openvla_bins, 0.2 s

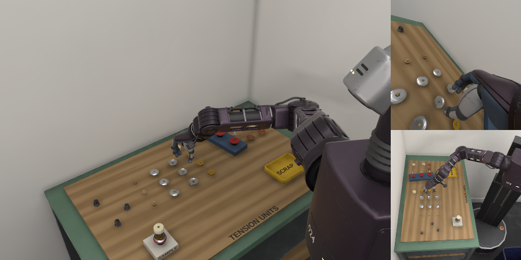R -37 86 1168, 2 81 59, -76 -37 54, 37, tips 13 14 104, 20 64 105, 5 64 105, -9 33 55, -18 33 50. Base. Camera 837, -2 -81 -58

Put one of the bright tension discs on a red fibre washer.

117 154 103 128 118 121 118 128 128 128 128 128 128 128 128 128 128 128 128 128 128 128 128 128 128
